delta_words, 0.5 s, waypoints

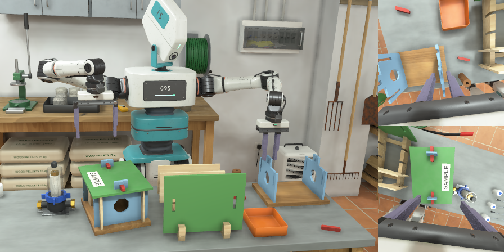R -339 481 1498, 0 100 0, -96 0 -29, 128. L 371 606 1649, 0 100 0, -99 0 -17, 36. Base. Camera 1592, 1 28 96, 100 -4 0

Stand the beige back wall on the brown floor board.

R right 0 L left 80 up 36 near 25 cw 22 B500500500
